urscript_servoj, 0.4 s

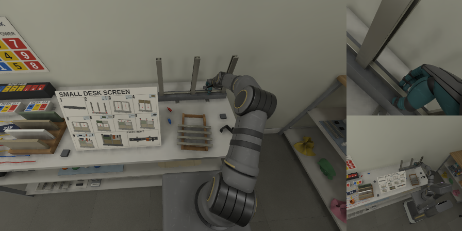R joints 26 55 20 71 -8 19 -12, 661 -101 49, 3 4 -100, 100 -1 3, 27, tips 13 18 104, 18 58 106, 4 57 105. Torso joints 581. Base. Camera 13 154 694, 59 -4 -81, -6 -100 0
servoj([0.4598, 0.9618, 0.3508, 1.2445, -0.1394, 0.3258, -0.2063])
rq_move(171)
set_thumb([0.013, 0.018, 0.104])
set_index([0.018, 0.058, 0.106])
set_middle([0.004, 0.057, 0.105])
set_torso([0.581])
set_base([0.000, 0.000, 0.0000])

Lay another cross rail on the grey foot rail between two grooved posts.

servoj([0.4656, 0.8814, 0.3610, 1.2469, -0.1284, 0.4009, -0.1965])
rq_move(185)
set_thumb([0.013, 0.022, 0.103])
set_index([0.018, 0.054, 0.105])
set_middle([0.004, 0.056, 0.104])
set_base([0.000, 0.000, 0.0001])
